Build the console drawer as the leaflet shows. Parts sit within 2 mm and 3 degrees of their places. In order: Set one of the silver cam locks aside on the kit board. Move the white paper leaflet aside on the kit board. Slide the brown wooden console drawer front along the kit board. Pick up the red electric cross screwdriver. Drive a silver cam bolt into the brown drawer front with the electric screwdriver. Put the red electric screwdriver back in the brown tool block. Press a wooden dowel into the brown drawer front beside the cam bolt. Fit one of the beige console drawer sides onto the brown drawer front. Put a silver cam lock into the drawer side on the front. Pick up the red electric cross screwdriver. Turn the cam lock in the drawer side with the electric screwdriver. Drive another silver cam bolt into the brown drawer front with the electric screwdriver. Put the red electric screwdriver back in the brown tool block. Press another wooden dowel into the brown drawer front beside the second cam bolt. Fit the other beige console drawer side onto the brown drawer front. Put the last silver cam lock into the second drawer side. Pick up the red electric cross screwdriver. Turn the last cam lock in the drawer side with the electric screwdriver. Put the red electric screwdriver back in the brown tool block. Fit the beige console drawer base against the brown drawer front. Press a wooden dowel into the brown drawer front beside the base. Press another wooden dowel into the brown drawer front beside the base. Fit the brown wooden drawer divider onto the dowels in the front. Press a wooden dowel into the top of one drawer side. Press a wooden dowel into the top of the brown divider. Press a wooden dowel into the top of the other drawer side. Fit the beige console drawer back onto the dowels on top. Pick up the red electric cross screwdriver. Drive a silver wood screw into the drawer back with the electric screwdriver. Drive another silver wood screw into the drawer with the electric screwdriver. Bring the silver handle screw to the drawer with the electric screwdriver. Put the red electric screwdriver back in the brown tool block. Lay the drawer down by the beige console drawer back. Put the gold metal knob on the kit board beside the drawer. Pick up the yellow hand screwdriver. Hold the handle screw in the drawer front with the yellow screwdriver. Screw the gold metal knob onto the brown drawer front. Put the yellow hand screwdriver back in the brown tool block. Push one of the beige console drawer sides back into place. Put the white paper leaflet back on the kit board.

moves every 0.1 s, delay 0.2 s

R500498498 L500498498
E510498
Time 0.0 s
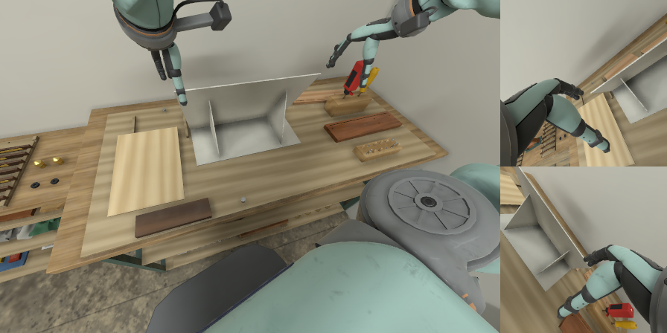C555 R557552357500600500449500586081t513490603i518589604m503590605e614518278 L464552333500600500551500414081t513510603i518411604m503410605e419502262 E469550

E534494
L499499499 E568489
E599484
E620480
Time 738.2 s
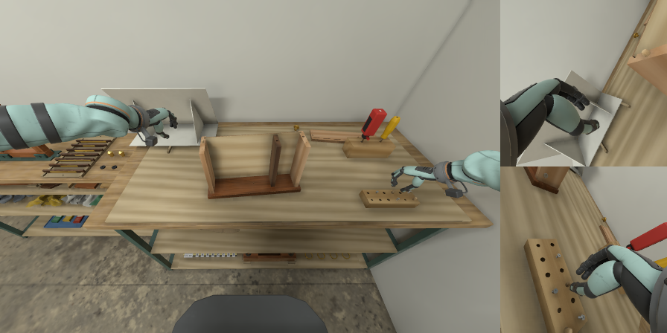C546 R629626346499600500449500586016t513525605i518553605m503554605e629556261 L433584372497593537465533412030t513482604i518440606m504440606e379533280 E500542

R498498500
hold
R498498499
hold
hold
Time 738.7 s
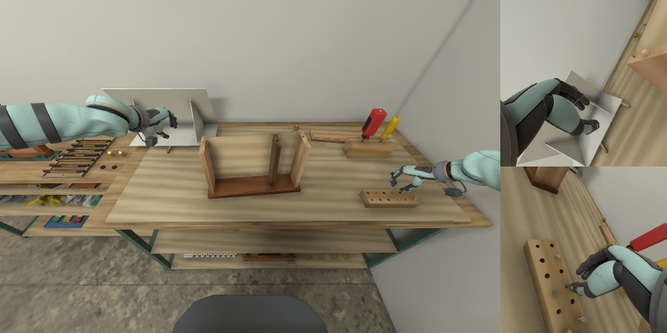C546 R629625346499600500449500586016t513525605i518553605m503554605e629556261 L433584372497593537465533412030t513482604i518440606m504440606e379533280 E500542

R500507498500501500500
R501515497
R501515498
R500512499
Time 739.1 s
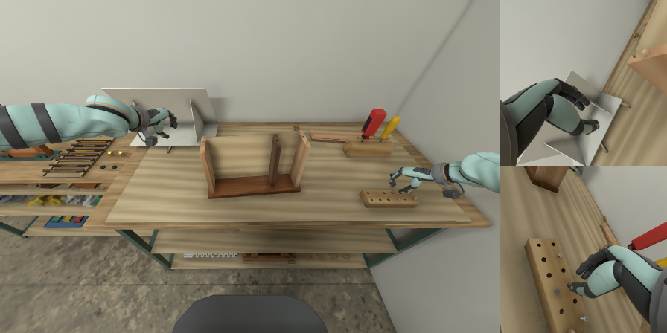C546 R629629346499600500450500586016t513525605i518553605m503554605e628558261 L433584372497593537465533412030t513482604i518440606m504440606e379533280 E500542

R499507499
hold
hold
hold
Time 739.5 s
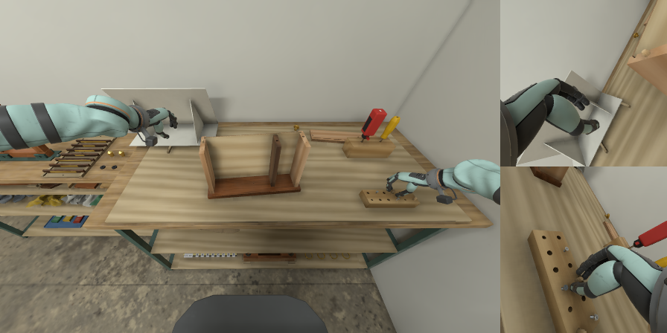C546 R629633346499600500450500586016t513525605i518553605m503554605e628561262 L433584372497593537465533412030t513482604i518440606m504440606e379533280 E500542

Rt500506500i500495500m500495500
hold
Rt500507500i500494500m500495500
Rt500506500i500494500m500495500
Rt500506500i500494500m500495500
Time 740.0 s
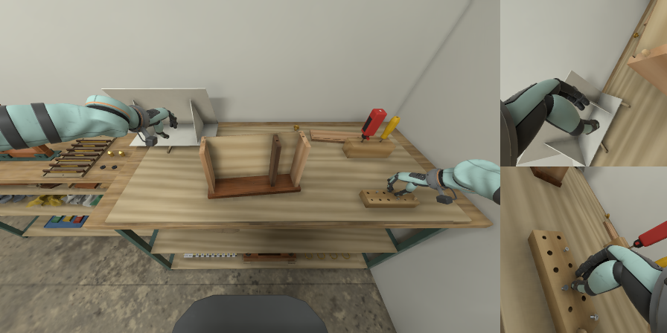C546 R629633346499600500450500586008t513530605i518549606m503550605e628561262 L433584372497593537465533412030t513482604i518440606m504440606e379533280 E500542

Ri500494500m500495500
Rt500505498i500497499m500499499
Rt500506497i499498498
Rt500506497i500500499m500499498
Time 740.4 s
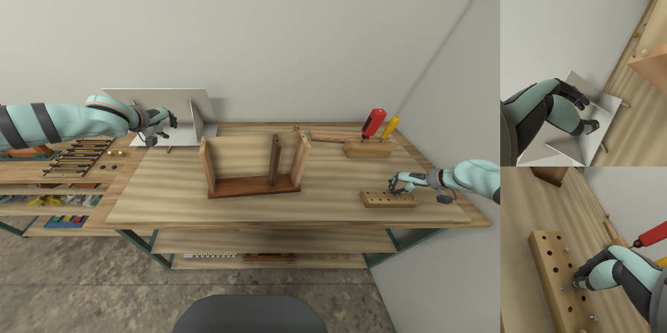C546 R629633346499600500450500586000t513533606i518544606m503546606e628561262 L433584372497593537465533412030t513482604i518440606m504440606e379533280 E500542

Rt500508498i500499500m501494498
Ri500501500
hold
hold
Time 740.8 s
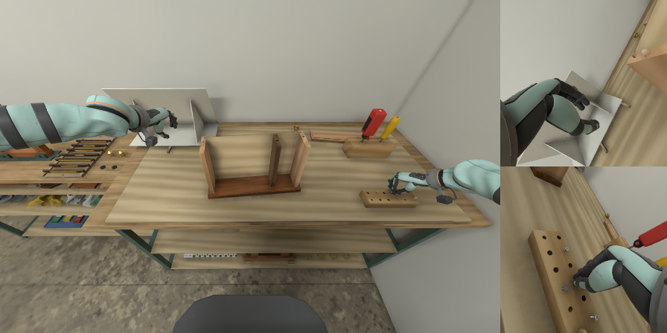C546 R629633346499600500450500586000t513535605i518541605m504548606e628561262 L433584372497593537465533412030t513482604i518440606m504440606e379533280 E500542

R500488499e500490500 L511496501498502498500
R499476499 L525493504496506496500
R496467499 L536491506494509494500
R491462500 L543490507493510493500
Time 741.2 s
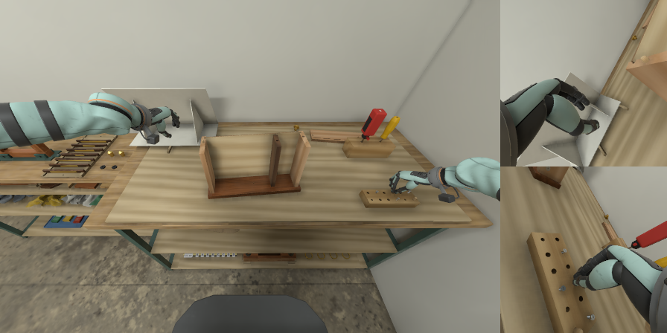C546 R630630346500600500450500586000t513536605i518542605m504548606e628559262 L436583372500594535464532413030t513482604i518440606m504440606e380533281 E500542

R477462503 L546491507493510492500
R463465504 L547494507493511492500
R456467505 L547499508493511492500
R454468506 L547502508493511491500
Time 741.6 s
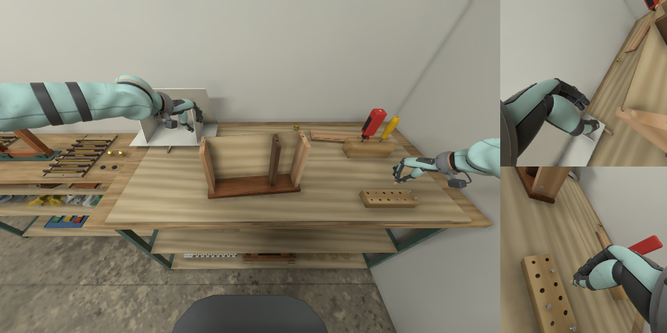C546 R622615347500600500450500586000t513536605i518542605m504548606e629550259 L456580375514596523454527416030t513482604i518440606m504440606e389530290 E500542

R454468506 L546507508493511491500
R454468506501500501500 L545511507493511492500
R455469506 L544516507493510492500
R454470506 L543519507494510492500
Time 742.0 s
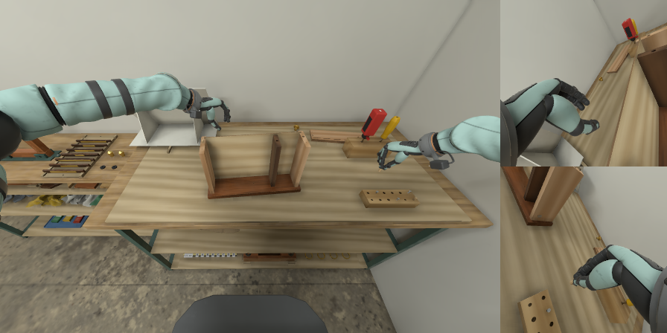C546 R600600350500600501450499587000t513536605i518542605m504548606e628542260 L480584379530595506441524423030t513482604i518440606m504440606e405540304 E500542

R453471506e492495519 L540519506495509493500
R452472506e490494522 L536517505495508494500
R451475506e488496525 L526513504496506495500
R450477506501500501500e486497527 L517509502497504496500
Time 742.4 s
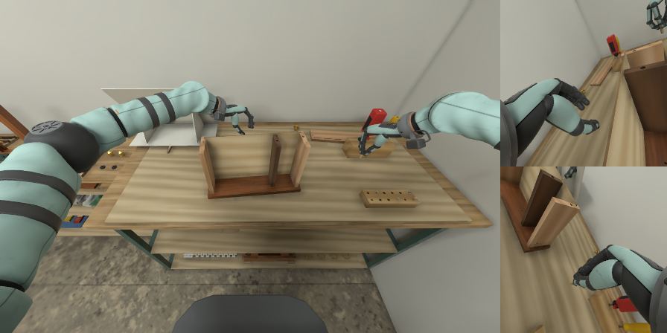C546 R580587353500600501450499587000t513536605i518542605m504548606e625539267 L499592382540591492433523429030t513482604i518440606m504440606e422554311 E500542

R449480506 L508504500
R448482506
R446485506
R447486506
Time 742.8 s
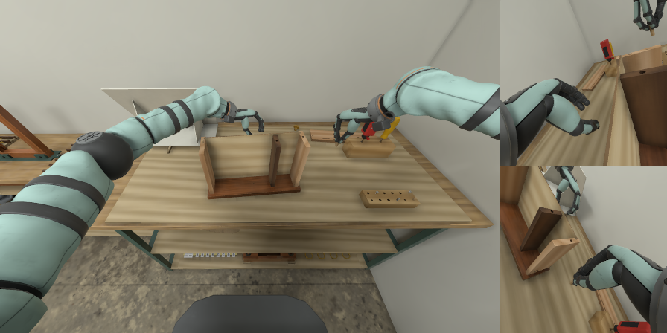C546 R561580356499600502450498587000t513536605i518542605m504548606e620538276 L504595383542590488431523431030t513482604i518440606m504440606e429558312 E500542

R447487507501500501500
R448488507
R449488506
R452490505
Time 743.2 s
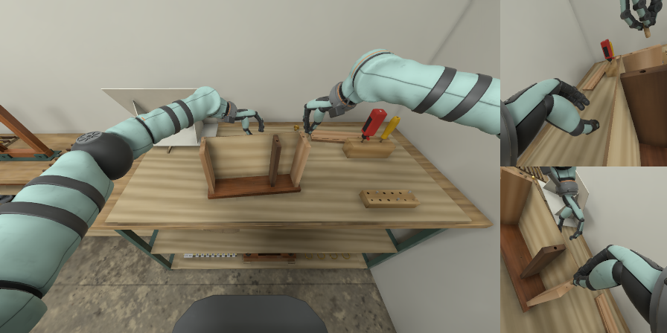C546 R535574360498600502450498587000t513536605i518542605m504548606e605536293 L504595383542590488431523431030t513482604i518440606m504440606e429558312 E500542

R465500503
R481510501
R493508500
hold
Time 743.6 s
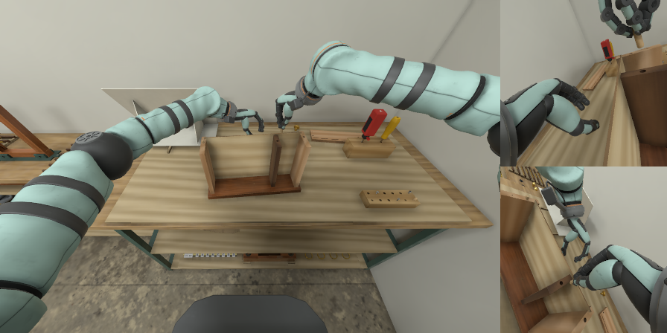C546 R520574362499600502450498587000t513536605i518542605m504548606e596535300 L504595383543590488431524431030t513482604i518440606m504440606e429558312 E500542

hold
hold
hold
hold
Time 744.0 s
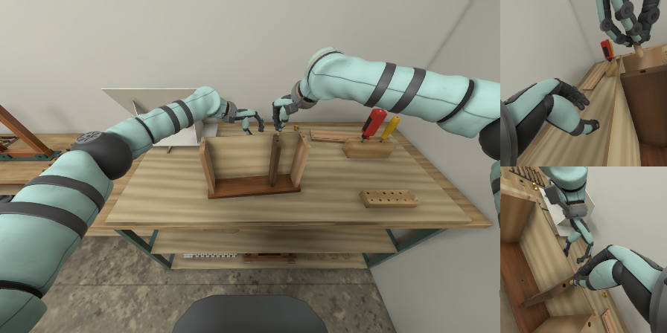C546 R519575362498600502450497587000t513536605i518542605m504548606e594537301 L504595383542590488431523431030t513482604i518440606m504440606e429558312 E500542

L499498498
L499498498
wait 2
R499504498 L499498498
R499509498
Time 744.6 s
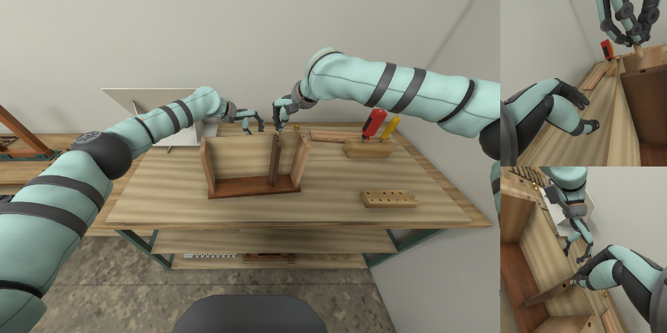C546 R519575362498600502450497587000t513536605i518542605m504548606e594537301 L504595383542590488431523431030t513482604i518440606m504440606e429558312 E500542

R499509498
R499507499
R500506499
R500504498
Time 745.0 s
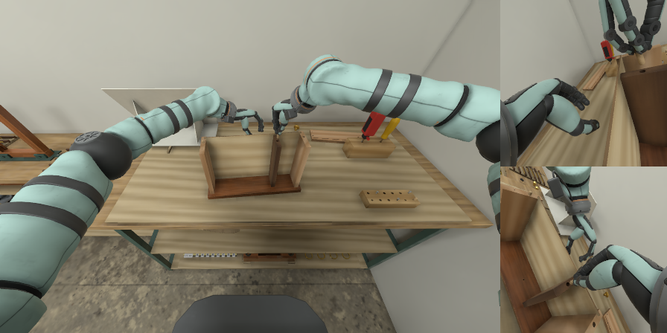C546 R519579362498600502450497587000t513536605i518542605m504548606e595538301 L504595383542590488431523431030t513482604i518440606m504440606e428558312 E500542

R500502498
R499501499
R499501499
R500501499
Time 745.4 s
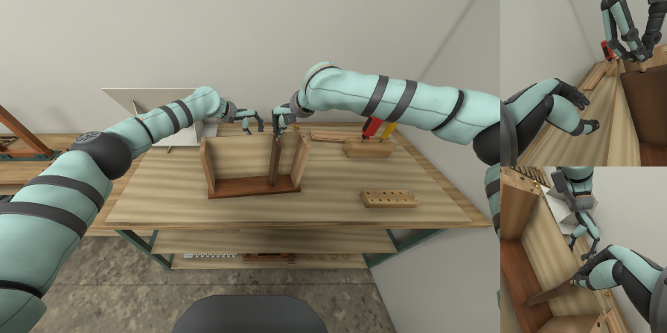C546 R519581362498600502450497587000t513536605i518542605m504548606e595540301 L504595383542590488431523431030t513482604i518440606m504440606e428558312 E500542

R500501498
hold
hold
hold
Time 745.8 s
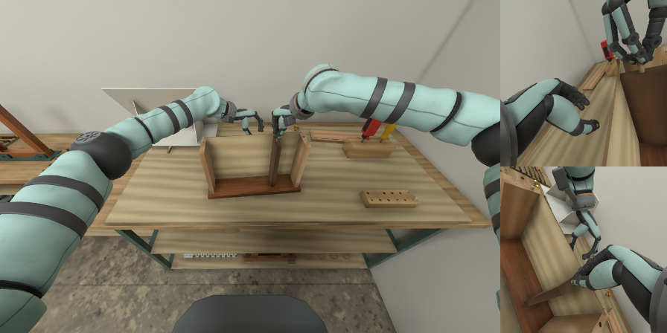C546 R519582362498600502450497587000t513535605i517542605m504548606e595540302 L504595383542590488431524431030t513482604i518440606m504440606e429558312 E500542

Rt500503499m500497499
Rt500501500m500500501
Rt500499500i500501500m500501500
Rt500499500i500502500m500502500
Rt500498499i500503500m500502499
Rt500498499i500504500m500503499
R500499499t500492499i500511500m500508499
Rt500491500i500513500m500507499
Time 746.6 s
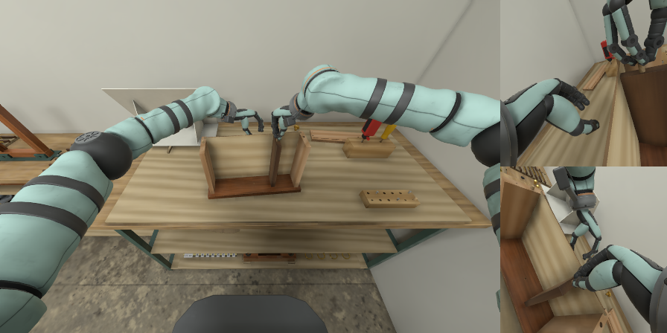C546 R519582362498600502450497587002t513533605i518544605m504550606e595540302 L504595383542590488431524431030t513482604i518440606m504440606e429558312 E500542

Rt500493500i500512500m500503500
Ri500504500m500499500
Ri500499501
Rm500498500
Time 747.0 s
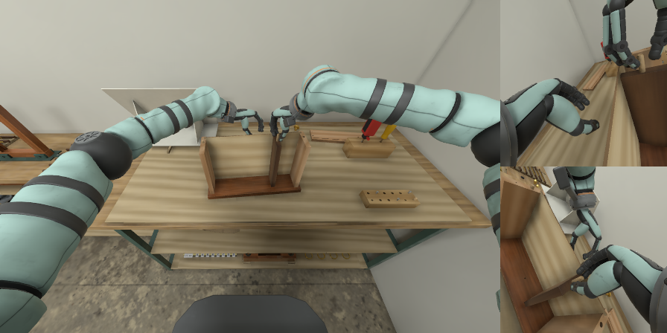C546 R519583362498600502450497587019t513525605i518557605m504556606e595540301 L504595383542590488431523431030t513482604i518440606m504440606e428558312 E500542

hold
hold
hold
hold
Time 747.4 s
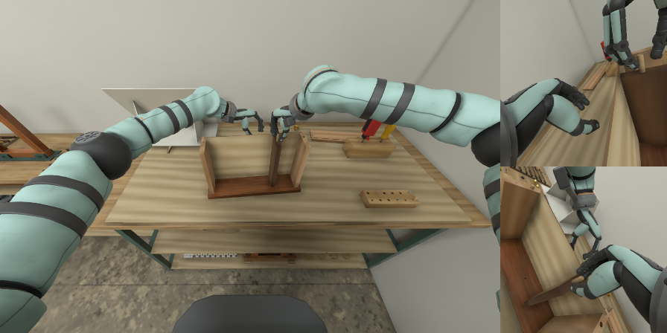C546 R519582362498600502450497587017t513524604i518554606m504554606e595540301 L504595383542590488431523431030t513482604i518440606m504440606e428558312 E500542

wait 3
R500492498
R499486500
R497488505499500499500
R495494509
R495499508499500499500 L499499498
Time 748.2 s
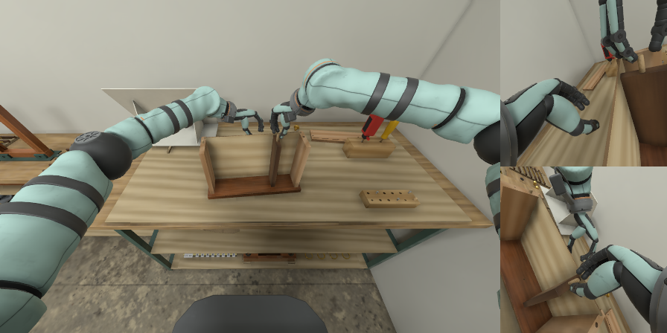C546 R519579363498600502450497587017t513524604i518554606m504554606e595539301 L503595383542590488431523431030t513482604i518440606m504440606e428558312 E500542

R496502505
hold
Rt500501500
hold
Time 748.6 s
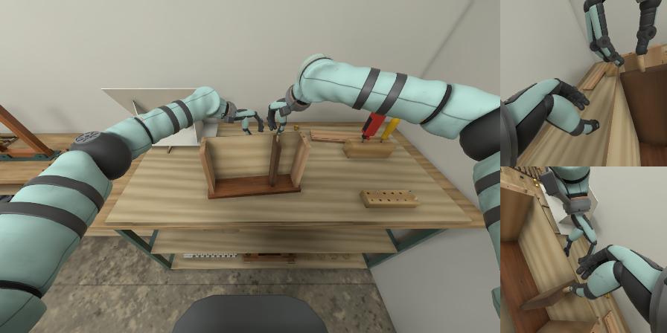C546 R517579366500600500450500587018t513524605i518554606m504554606e591539304 L504595383542590488431524431030t513482604i518440606m504440606e428558312 E500542

hold
R500500499
R500502499t499501500
R500505499
R500507499
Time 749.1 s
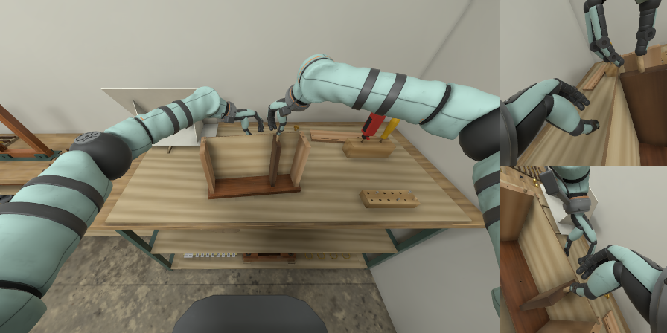C546 R517579366500600501450499587017t513524605i518554606m504554606e591539304 L503595383542590488431524431030t513482604i518440606m504440606e428558312 E500542

R500507499
R500507500
R500508500
R500509500
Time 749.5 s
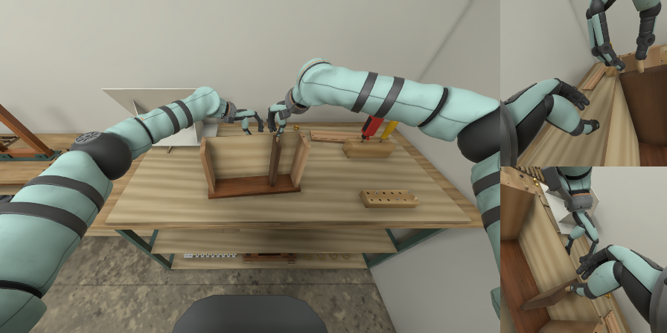C546 R517581366500600501450499587017t513525604i518554606m504554606e591540304 L503595383542590488431524431030t513482604i518440606m504440606e429558312 E500542

R500509500
R500508500t500499500
R500509500
R500510500
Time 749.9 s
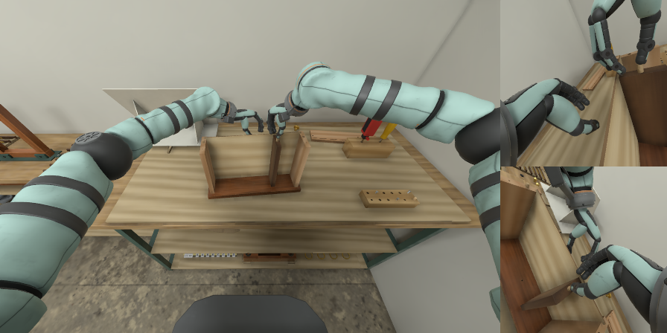C546 R517583366500600501450499587016t512525604i518554606m504554606e591541305 L503595383542590488431524431030t513482604i518440606m504440606e429558312 E500542

R500509500
R500509500t500498501
R500510501
R500510501
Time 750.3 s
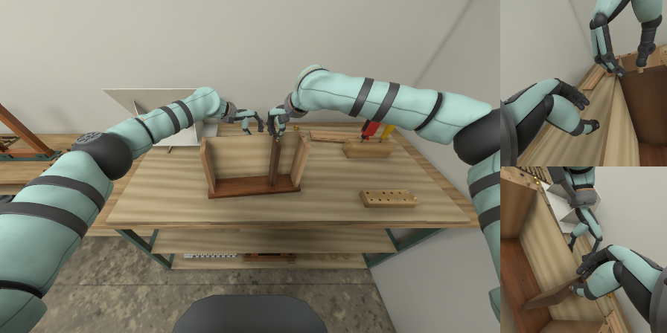C546 R517584367500600501450499587016t512526604i518554606m504554606e591542305 L503595383542590488431524431030t513482604i518440606m504440606e429558313 E500542

R500511500t501498502
hold
Rt502497502
hold
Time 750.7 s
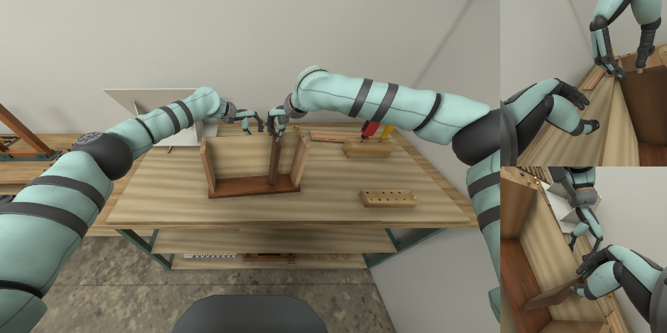C546 R517584367500600501450499587016t511526604i518554606m504554606e591542306 L503595384542590489431524431030t513482604i518440606m504440606e429558313 E500542

Rt502496502
R500509501t502495502
R501498501
R504487500500500500500t503496501i500499500
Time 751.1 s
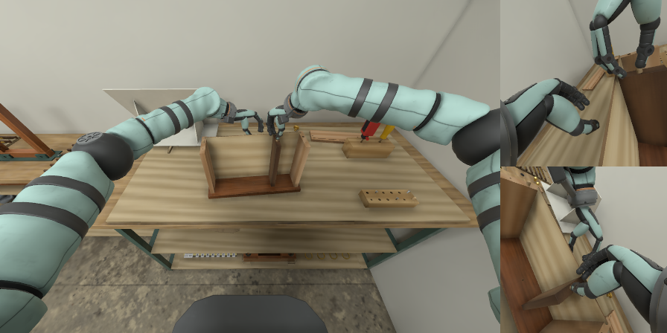C546 R517584367500600500450499587016t512526604i518554606m504554606e591542306 L503595384542590489431524431030t513482604i518440606m504440606e429558313 E500542

R519482496
R535484489501501500500t500501499
R546493485500502500500t499502499
R551501486500502500500t498502499
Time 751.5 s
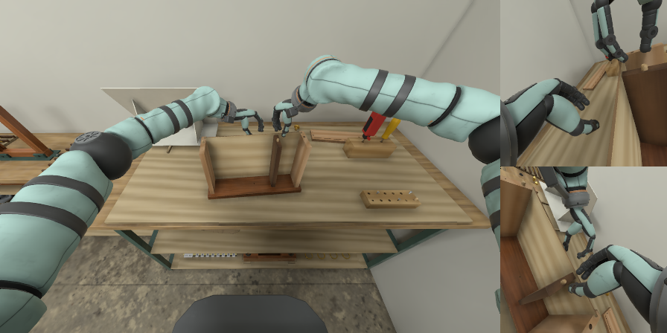C547 R523579365500600500450500587019t514522606i518554606m504554606e594539301 L504595383543590488431523431030t513482604i518440606m504440606e429558311 E500542

R552506488500502500500
R551507489499502500500
R551507489499502500500
R550507489
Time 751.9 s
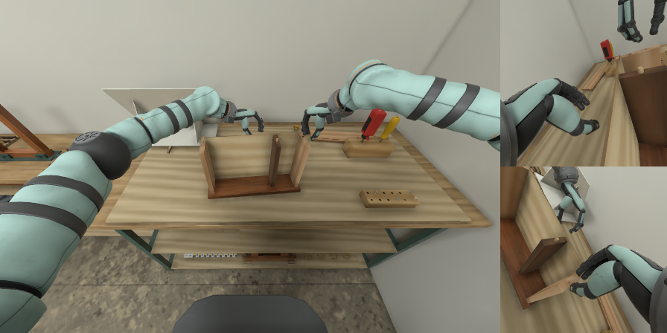C546 R545581360500600501453499588017t513524605i518553606m504554606e609540291 L503595383542590488431524431030t513482604i518440606m504440606e428558312 E500542

R550507488499502499500
R550508487500503499500
R549510488500502500500
R548513488499502500500
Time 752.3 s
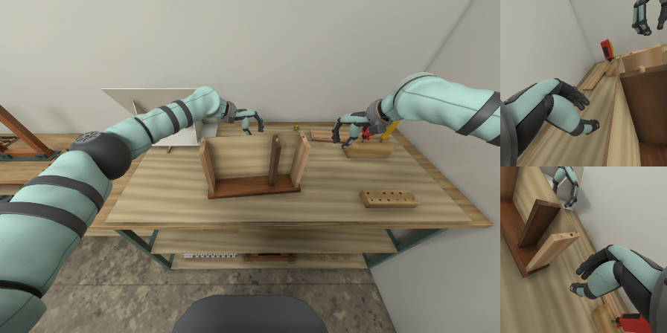C546 R568584355500600500456500590017t513525605i518553606m504554606e620540276 L503595383542590488431523431030t513482604i518440606m504440606e428558312 E500542

R548516489
R547518489500502499500
R546520489500502499500
R545522489500502500500
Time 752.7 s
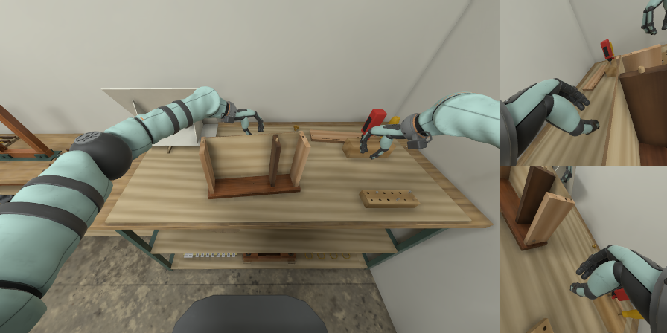C546 R590591351500600500458500591017t513525605i518553606m504554606e626540263 L503595383542590488431523431030t513482604i518440606m504440606e428558312 E500542

R545523489500502500500
R545523489500502499500
R545523489500502499500
R545522489e501505499
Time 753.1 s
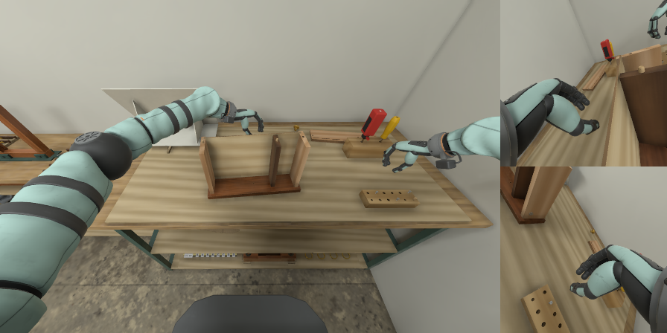C546 R610602346499600500461500592017t513525605i518553606m504554606e629540255 L503595383542590488431523431030t513482604i518440606m504440606e428558312 E500542

R545522489500502499500e501508501
R544522490500502499500
R542523490
R536523491500501499500
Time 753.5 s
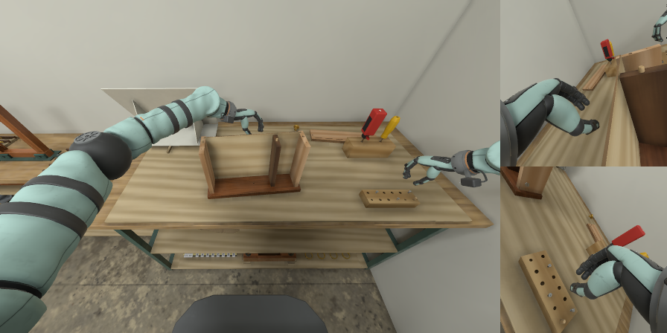C546 R631612342500600500463500593017t513525605i518553606m504554606e630543253 L503595383542590488431523431030t513482604i518440606m504440606e428558312 E500542

R522523493
R509521496500501499500
R501512498
hold
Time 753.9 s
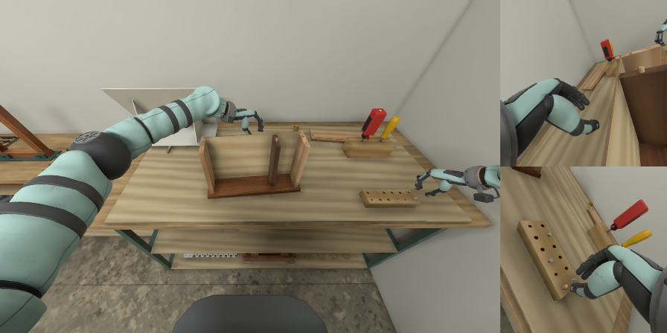C546 R644623339500600499464500593017t513525605i518553606m504554606e630551255 L503595383542590488431523431030t513482604i518440606m504440606e428558312 E500542

hold
hold
hold
hold
hold
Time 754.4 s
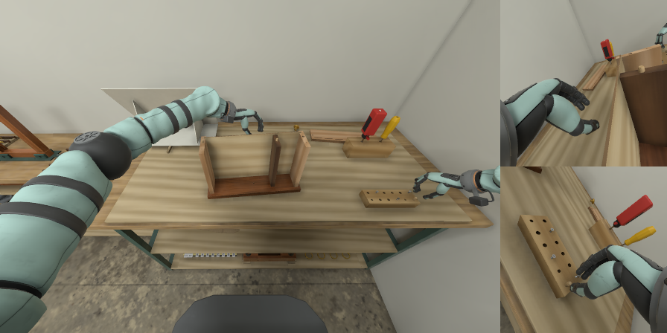C546 R644626339500600500465501594017t513525605i518553606m504554606e630553256 L503595383542590488431523431030t513482604i518440606m504440606e428558312 E500542

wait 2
R498505498e500512499
R498513497501500500500e500517499
R499515497e499517499
R499512498e499516502
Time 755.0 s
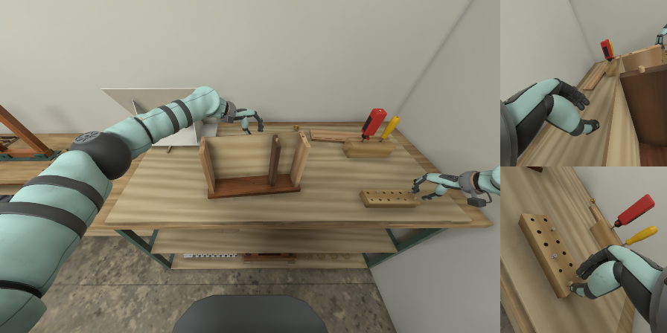C546 R644628339500600500465501594017t513525605i518553606m504554606e630554255 L503595383542590488431523431030t513482604i518440606m504440606e428558312 E500542

R499507499e499512503
hold
hold
hold
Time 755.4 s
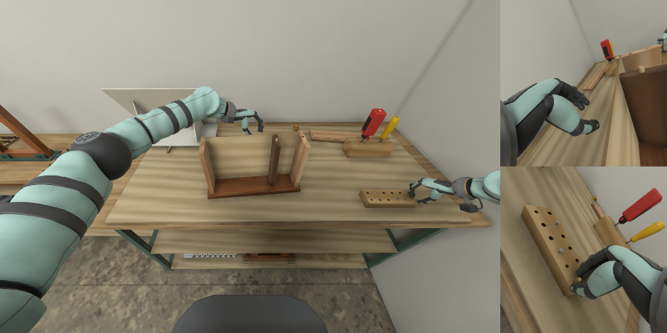C546 R644632339500600500465500594016t513525605i518553606m504553605e630560255 L503595383542590488431523431030t513482604i518440606m504440606e428558312 E500542

hold
hold
Rt500505500i500494500m500495500
hold
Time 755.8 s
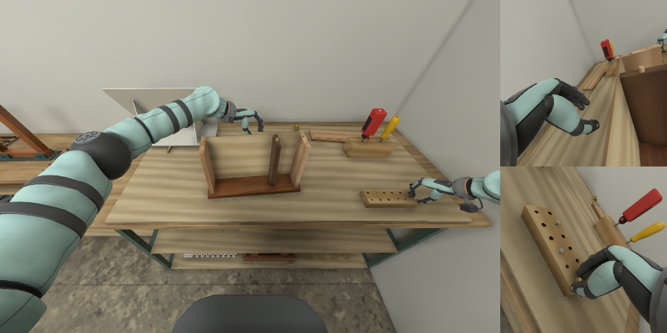C546 R644632339500600500465500594016t513525605i518553606m504553605e630560255 L503595383542590488431523431030t513482604i518440606m504440606e428558312 E500542

Rt500505500i500493500m500495500
Rt500505500i500493500m500495500
Rt500505500i500494499m500495500
Rt500505500i500495499m500495500
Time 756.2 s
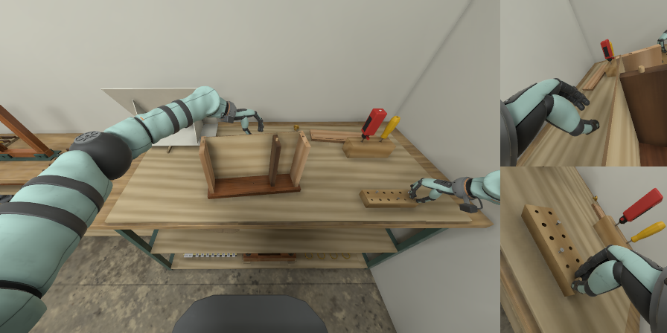C546 R644633339500600500465500594005t513530605i518546606m504548605e630560255 L503595383542590488431523431030t513482604i518440606m504440606e428558312 E500542

Rt500503499m500499499
Rt500505498i500497499
hold
Rt500506498i500496499m500496499
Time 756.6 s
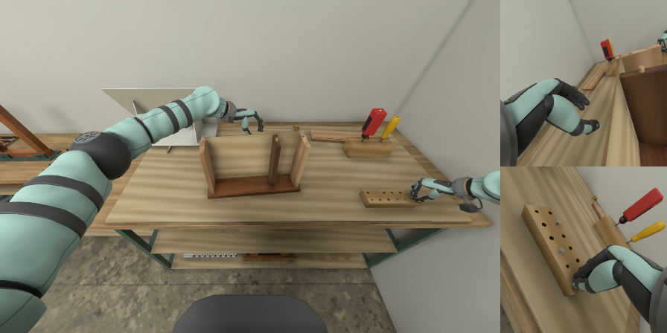C546 R644633339500600500465500594000t513531605i518543606m503546606e630560255 L503594383542590488431523431030t513482604i518440606m504440606e428558312 E500542

hold
R498493498
R498483498
R497472498
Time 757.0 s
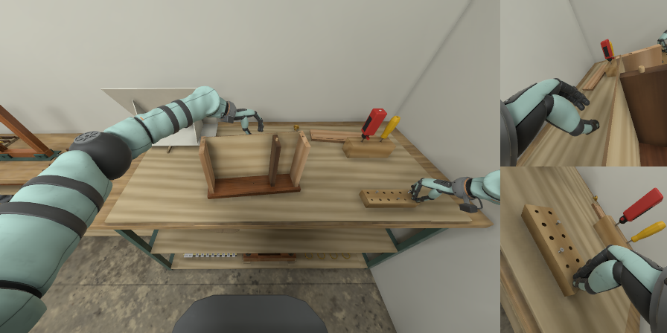C546 R644632338500600500465500594000t513533604i518540605m503546606e630559254 L503595383542590488431523431030t513482604i518440606m504440606e428558312 E500542

R494464499
R484464503
R468469508
R458474511
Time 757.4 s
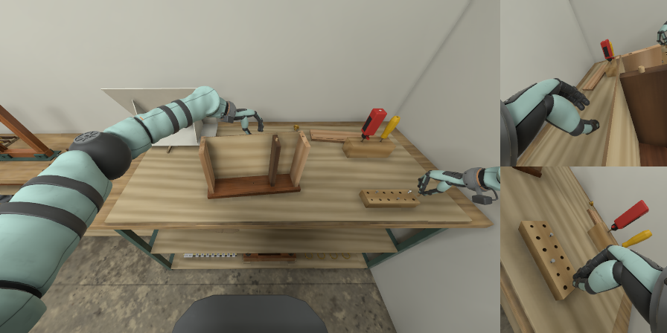C546 R641619339501600500465500594000t513533604i518540605m503546606e631551252 L503594383542590488431523431030t513482604i518440606m504440606e428558312 E500542

R454476512501500501500
R453477513t500504499i499497499m501495498
R454477512
R454477511501500500500
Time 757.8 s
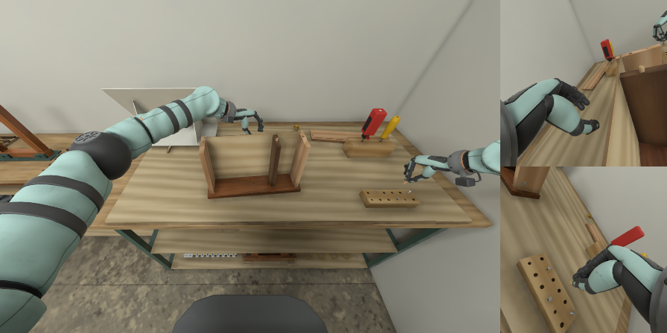C546 R624610344500600501465499594000t513533604i518540605m503546606e630546252 L503595383542590488431523431030t513482604i518440606m504440606e428558312 E500542

R454477511
R453477512
R453477512501500501500i501500500e494501520
R454477512e493500521
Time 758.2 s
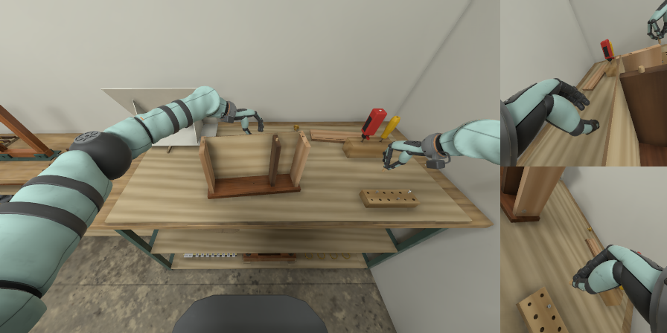C546 R602599350501600502465498594000t513532605i517538604m504546606e629544258 L503594383542590488431523431030t513482604i518440606m504440606e428558312 E500542

R454476512
R454477512
R453477512501500500500
R453477512502500500500
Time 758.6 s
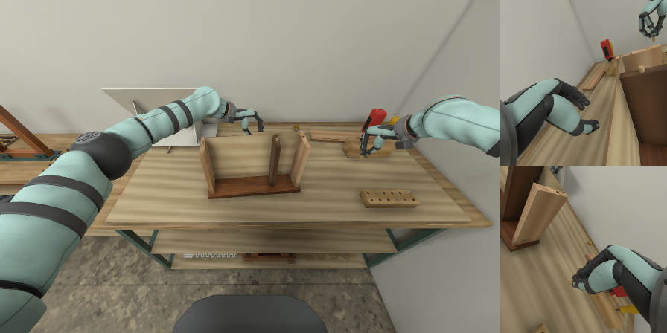C546 R584591355500600503465498594000t513532605i518538604m504545606e626544265 L503595383542590488431523431030t513482604i518440606m504440606e428558312 E500542

R454477511
R454477511i499500500m500496498
R454477512
R454477512501500500500
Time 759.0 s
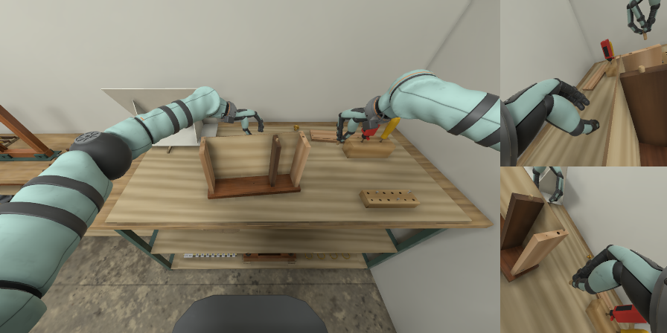C546 R564582361500600504465496594000t513532605i518538604m504545606e620544278 L503595383542590488431523431030t513482604i518440606m504440606e428558312 E500542

R456478511
R464487508
R477501504501500501500
R489507501
